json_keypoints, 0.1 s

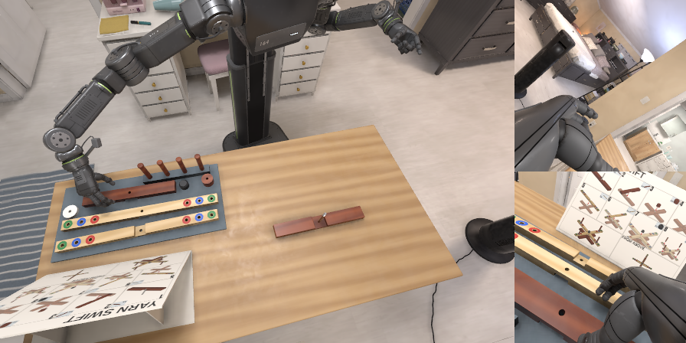R 313 -712 64, 7 27 -96, 96 -27 0, 54, tips 13 6 105, 20 73 106, 5 73 105, -8 34 55, -18 32 50. L 351 365 269, 67 -75 3, -74 -65 19, 61, tips 13 11 103, 13 -89 104, 5 -37 62, -8 -34 56, -18 -33 50. Base. Camera 798 -442 767, -43 23 -88, 45 89 1
{"right": {"points": [304.3, -744.4, 178.8, 277.6, -702.2, 63.6, 348.8, -722.5, 63.5], "thumb": [12.7, 6.3, 104.6], "index": [19.6, 72.9, 105.6], "middle": [5.4, 73.0, 105.3], "ring": [-8.4, 33.5, 55.0], "little": [-18.1, 32.5, 50.1]}, "left": {"points": [270.9, 453.9, 265.0, 321.1, 338.3, 276.6, 380.5, 390.7, 261.1], "thumb": [12.7, 10.6, 103.2], "index": [12.7, -88.8, 103.8], "middle": [5.0, -36.5, 62.5], "ring": [-7.9, -33.9, 55.7], "little": [-17.7, -32.6, 50.2]}, "base": [0.0, 0.0, 0.000]}

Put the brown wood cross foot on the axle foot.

{"right": {"points": [301.0, -741.9, 171.8, 274.0, -699.7, 56.6, 345.6, -720.0, 56.5], "thumb": [12.8, 6.1, 104.6], "index": [19.6, 73.1, 105.6], "middle": [5.1, 73.4, 105.3], "ring": [-8.4, 33.6, 54.9], "little": [-17.9, 32.4, 50.1]}, "left": {"points": [270.8, 453.8, 264.9, 321.2, 338.3, 276.6, 380.4, 390.5, 261.2], "thumb": [12.6, 10.3, 103.3], "index": [12.6, -89.0, 104.2], "middle": [4.9, -36.9, 62.4], "ring": [-8.0, -33.9, 55.5], "little": [-18.3, -32.3, 50.3]}}
